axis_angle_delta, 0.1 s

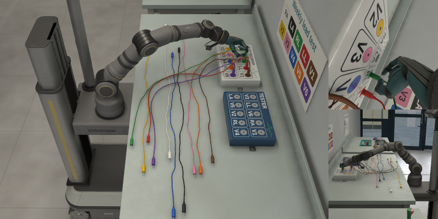R 677 141 926, 54 -68 -50, 78 62 1, 6, tips 14 26 90, 15 51 92, 5 37 53. Base. Camera 333 -1155 1917, -1 69 -72, 100 1 -1

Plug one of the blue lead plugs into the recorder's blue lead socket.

position: -3.8 2.6 2.6; rotation: 0.90 0.30 -0.33 6.2; gripper: 1.1; thumb: 0.0 -0.2 0.0; index: -0.1 0.5 -0.1; middle: 0.0 0.0 0.5
base: 0.0 0.0 0.0
